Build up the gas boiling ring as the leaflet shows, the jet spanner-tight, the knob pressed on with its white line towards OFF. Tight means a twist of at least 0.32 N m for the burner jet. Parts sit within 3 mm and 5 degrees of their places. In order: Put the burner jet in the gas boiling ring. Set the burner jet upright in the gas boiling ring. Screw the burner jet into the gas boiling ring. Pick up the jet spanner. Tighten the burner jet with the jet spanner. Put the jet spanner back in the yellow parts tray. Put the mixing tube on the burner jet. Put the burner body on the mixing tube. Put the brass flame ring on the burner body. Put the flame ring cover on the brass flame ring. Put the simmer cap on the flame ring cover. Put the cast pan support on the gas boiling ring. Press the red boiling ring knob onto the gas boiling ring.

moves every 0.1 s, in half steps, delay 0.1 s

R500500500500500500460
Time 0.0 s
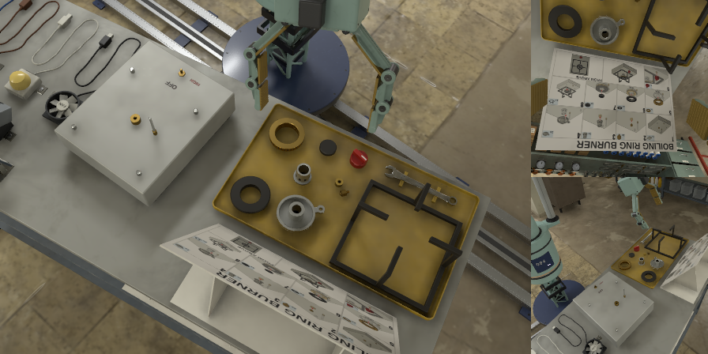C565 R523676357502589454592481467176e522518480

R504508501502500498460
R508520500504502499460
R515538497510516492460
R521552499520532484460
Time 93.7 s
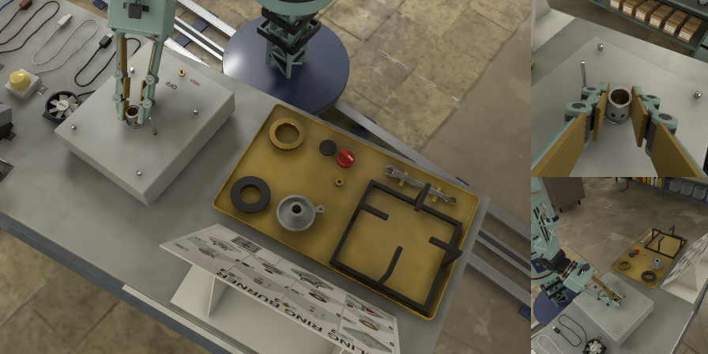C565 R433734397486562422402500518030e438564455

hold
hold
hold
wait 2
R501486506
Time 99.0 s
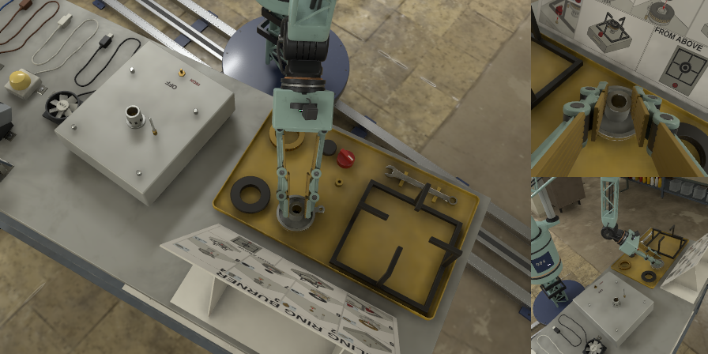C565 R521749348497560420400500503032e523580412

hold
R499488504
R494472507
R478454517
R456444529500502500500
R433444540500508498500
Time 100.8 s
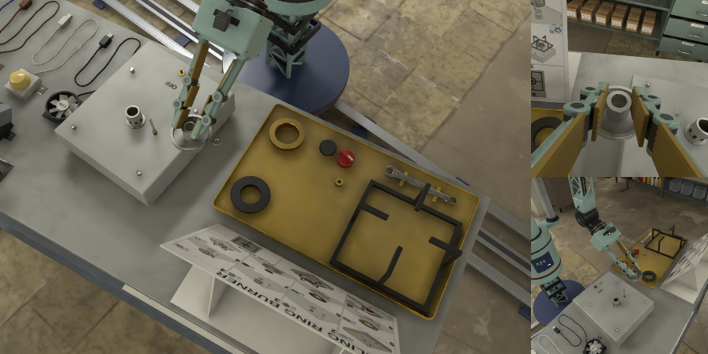C565 R464715380456561434417501556032e502545442

R406468550501534504500
R409476549502528502500
R416486544502518502500
R433502534500510502500
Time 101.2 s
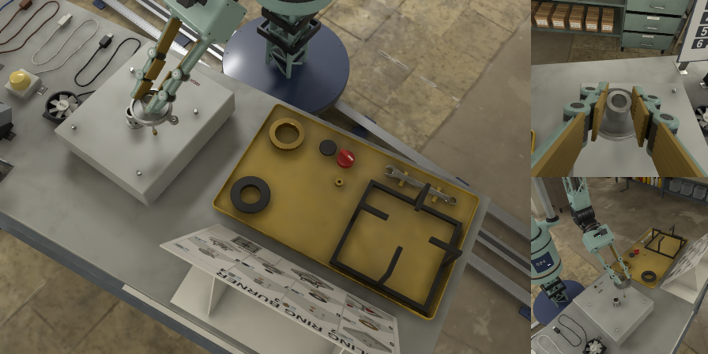C565 R445709391443561445431501572032e496540450

R451520524
R473532512
R490530506
R500518502
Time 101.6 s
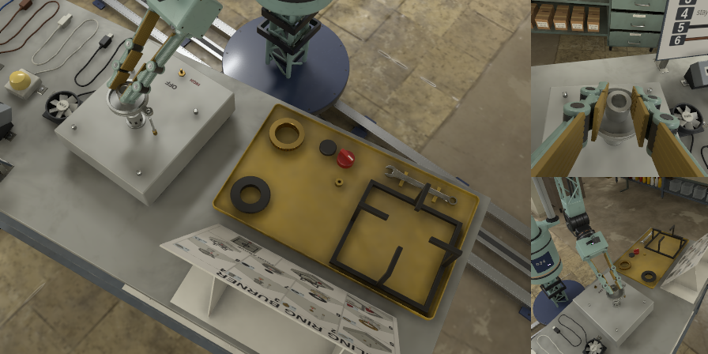C565 R434712396441561447434501575032e487542450

hold
hold
R500500500
hold
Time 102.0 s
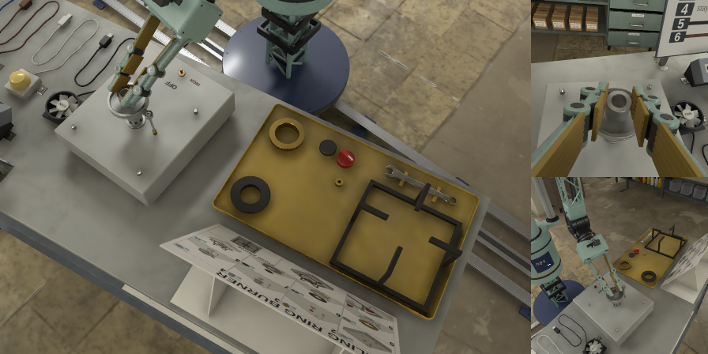C565 R434714396440560447434500575032e486545447

hold
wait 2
R500506500502500500500
R502512500
R500518500
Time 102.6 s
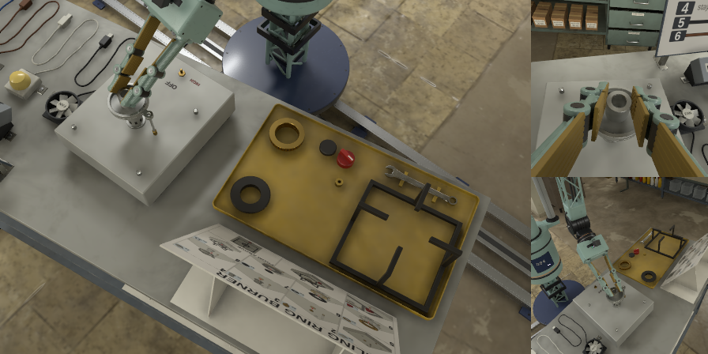C565 R434715396440561448434500575032e486545447

R500520500
R500522500
R502522500
R500520500
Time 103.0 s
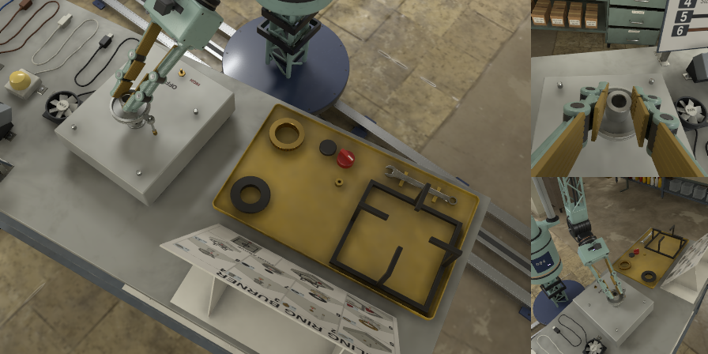C565 R434719397440561448434500575032e485549442

R500516500
R500510500
hold
hold
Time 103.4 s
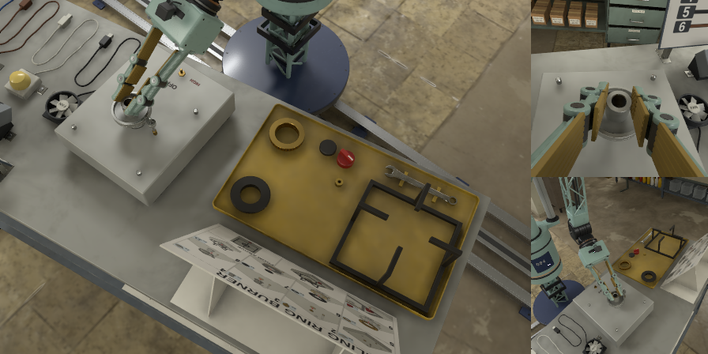C565 R434722396440560448434500575032e484553439

R500502500502500498515
hold
hold
hold
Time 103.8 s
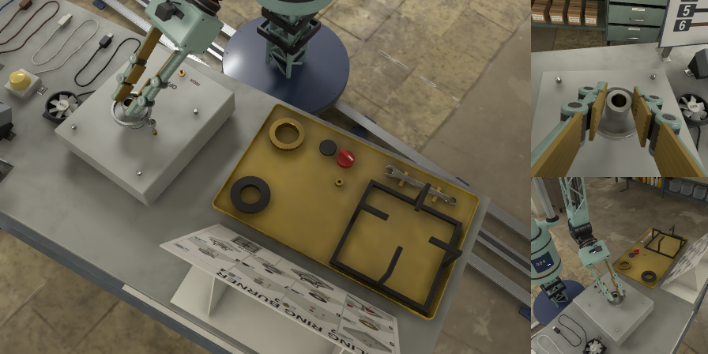C565 R434722396440561448434499575043e484552440

hold
hold
hold
R505488505
R515474507500500500540
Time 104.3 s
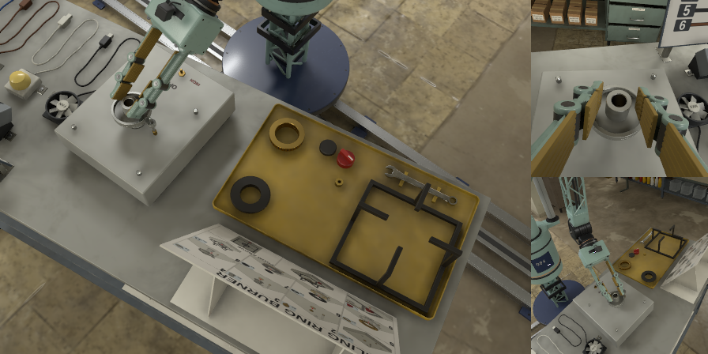C565 R434722396440561448434499575048e484552439

R534458512500500500540
R551454510500502500540
R575474497500502500540
R590504482500502500540
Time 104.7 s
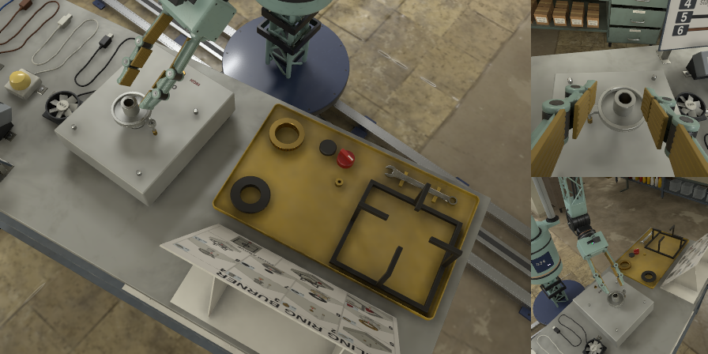C565 R442714399440561448435500576072e492545445

R600528478500502502527
R604538483500504502500
R605542491
R605542499500504500500
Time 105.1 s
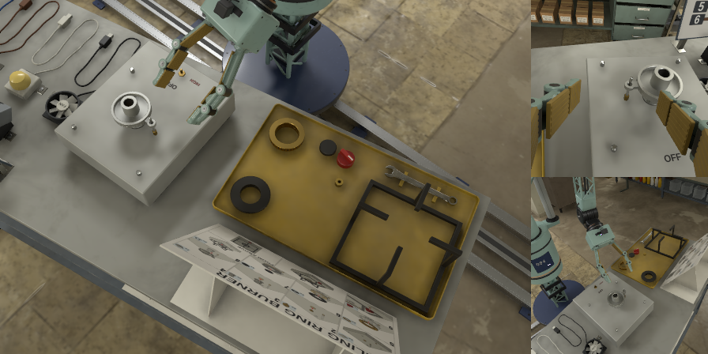C565 R463720395439561449436500577106e512549437

R604538510500504500500
R606538514
R605538516502504500500
R603538517
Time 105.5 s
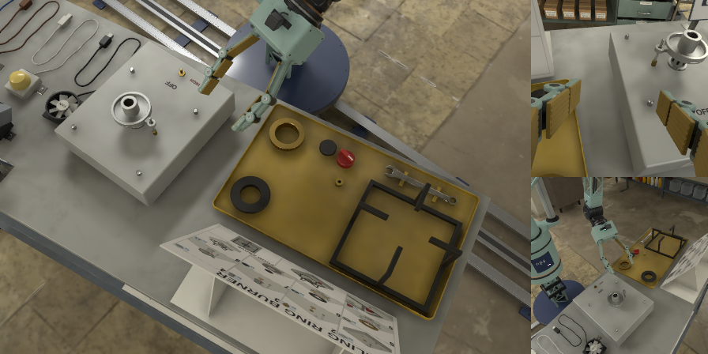C565 R485728397437560450438500578106e537558428

R605540516500504498500
R603540515500504498500
R604540513
R596542512502502498500
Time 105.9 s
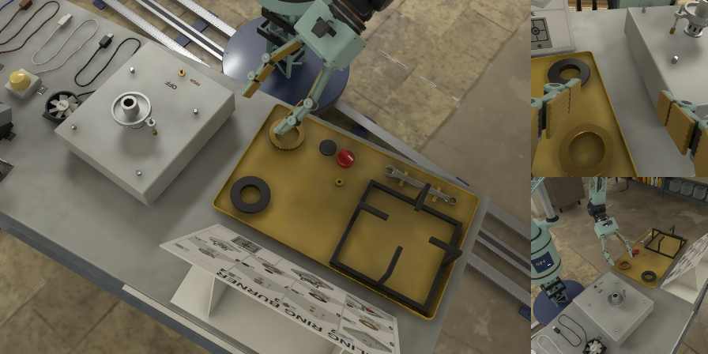C565 R507736400436559452440500580106e564568427

R575546505
R550550497
R517542489
R496530489
